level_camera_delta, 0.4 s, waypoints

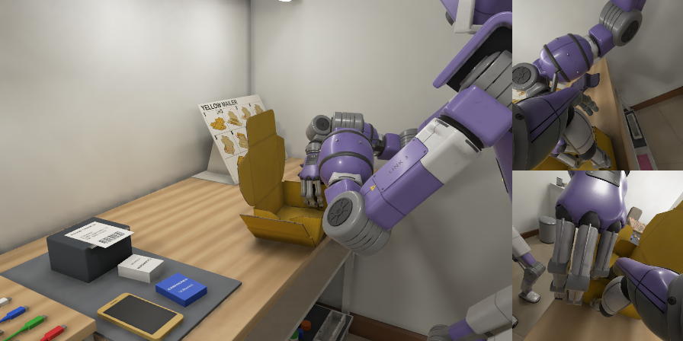R 186 406 1068, 18 98 -10, -49 0 -87, 6, tips 16 40 123, 20 58 126, 4 64 124, -13 64 123. L 237 353 1034, -7 99 8, -23 6 -97, 83, tips 9 2 124, 21 -96 126, 4 -96 125, -12 -57 116. Base. Camera 1214, 0 28 96, 100 0 0

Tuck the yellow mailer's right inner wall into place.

R500504500500500500494t504517493i500485495m500500500r500498499 L499525497498500499499t500499500i500500500r500498502 B500500500
